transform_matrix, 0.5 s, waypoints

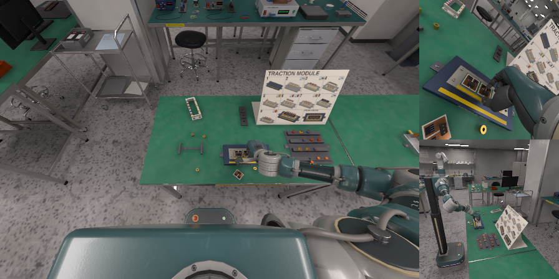R 410 -200 37, 9 -2 -100, 100 0 9, 11, tips 15 28 124, 16 65 126, 7 44 74, -10 41 66, -21 39 59. Base. Head 0 60. Camera 119 -5 690, 50 0 -87, 0 -100 0
matrix: 0.000 0.996 0.091 0.410 1.000 0.002 -0.016 -0.200 -0.016 0.091 -0.996 0.037; gripper: 0.011; thumb: 0.015 0.028 0.124; index: 0.016 0.065 0.126; middle: 0.007 0.044 0.074; ring: -0.010 0.041 0.066; little: -0.021 0.039 0.059
base: 0.000 0.000 0.000
head: 0.002 1.050

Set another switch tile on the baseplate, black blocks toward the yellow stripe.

matrix: 0.000 0.996 0.091 0.410 1.000 0.002 -0.018 -0.200 -0.018 0.091 -0.996 0.037; gripper: 0.012; thumb: 0.015 0.027 0.124
